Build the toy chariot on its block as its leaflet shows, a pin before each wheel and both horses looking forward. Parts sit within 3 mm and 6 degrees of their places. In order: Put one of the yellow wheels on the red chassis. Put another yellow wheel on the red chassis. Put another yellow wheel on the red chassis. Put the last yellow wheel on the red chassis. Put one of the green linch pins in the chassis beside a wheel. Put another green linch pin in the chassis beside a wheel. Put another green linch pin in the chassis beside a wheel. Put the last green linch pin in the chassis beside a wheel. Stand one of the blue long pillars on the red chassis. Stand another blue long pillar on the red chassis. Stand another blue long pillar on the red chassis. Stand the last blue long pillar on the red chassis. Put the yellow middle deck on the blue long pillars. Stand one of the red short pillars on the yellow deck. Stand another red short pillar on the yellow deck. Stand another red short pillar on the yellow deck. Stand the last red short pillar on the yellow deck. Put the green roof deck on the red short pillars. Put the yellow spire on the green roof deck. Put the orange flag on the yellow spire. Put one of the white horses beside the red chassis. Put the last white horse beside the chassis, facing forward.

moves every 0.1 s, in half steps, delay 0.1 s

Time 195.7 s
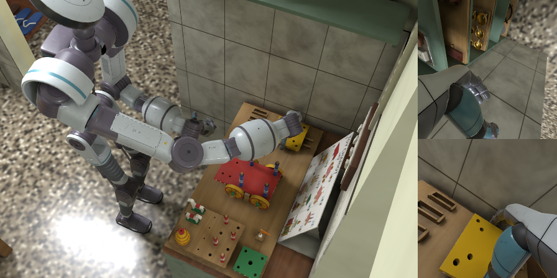C557 R572925535500600501541500591119t521476646i529637649m506636652e466850460 L473967583482534592430430512056t522481653i530404655m506404654e375920600

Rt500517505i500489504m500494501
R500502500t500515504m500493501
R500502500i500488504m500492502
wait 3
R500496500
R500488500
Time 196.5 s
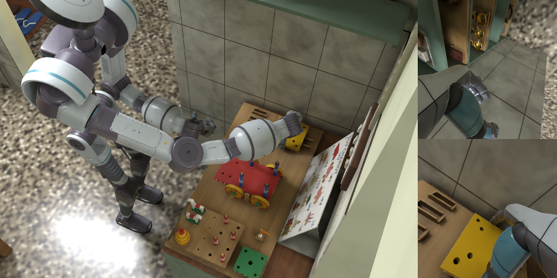C557 R572925534500600500541500591119t522481648i530637650m506636652e466849460 L473967583482534592430430512056t522481653i530404655m506404654e375920600

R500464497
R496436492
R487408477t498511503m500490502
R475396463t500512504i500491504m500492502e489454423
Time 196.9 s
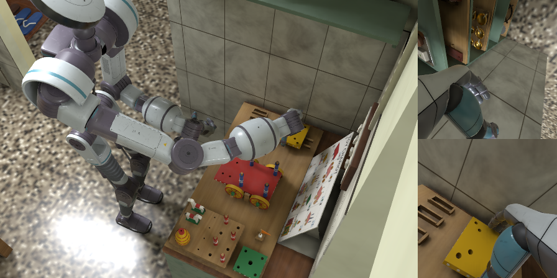C557 R572918533500600500541500591117t522491651i530627653m506629653e466847456 L473967583482534592430430512056t522481653i530404655m506404654e375920600

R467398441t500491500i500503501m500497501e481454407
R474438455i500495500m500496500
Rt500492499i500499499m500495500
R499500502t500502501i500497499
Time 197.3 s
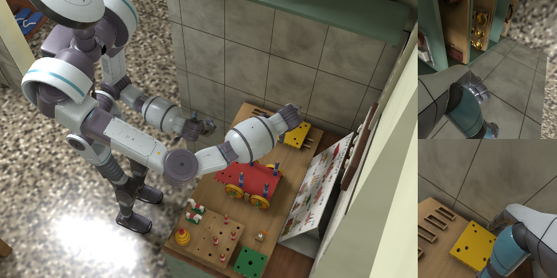C557 R566900524501600500541500591115t521486652i530621655m506623654e463839441 L473967583482534592430430512056t522481653i530404655m506404654e375920600

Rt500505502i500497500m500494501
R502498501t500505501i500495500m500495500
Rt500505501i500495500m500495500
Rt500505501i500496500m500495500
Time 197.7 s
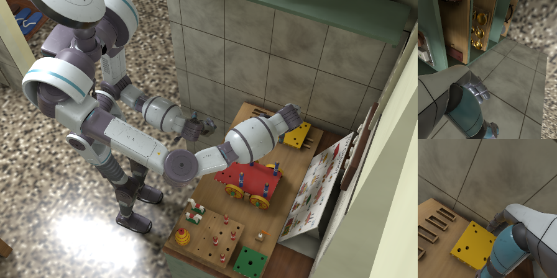C557 R567899525500600500541500591107t521490653i530617655m506616655e463839441 L473967583482534592430430512056t522481653i530404655m506404654e375920600

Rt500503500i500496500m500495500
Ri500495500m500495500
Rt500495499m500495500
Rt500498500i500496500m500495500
